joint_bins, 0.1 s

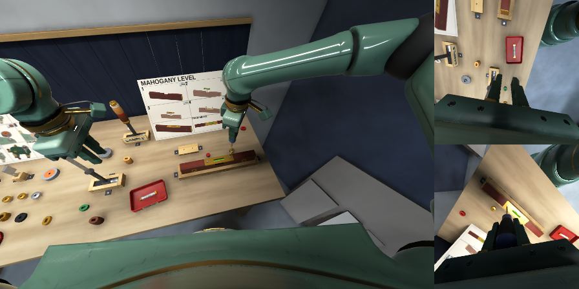R joints 106 23 -112 102 122 -86 37, 432 -84 239, 1 -2 -100, -90 44 -2, 29. L joints 115 74 -110 132 127 -104 5, 333 308 291, 1 0 -100, -100 -9 -1, 21. Torso joints 441. Base. Head -4 54. Camera 108 -4 628, 58 -4 -81, -6 -100 0

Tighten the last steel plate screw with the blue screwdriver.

123 127 134 126 128 121 98 0 128 128 128 128 128 128 128 48 128 128 128 128 128 128
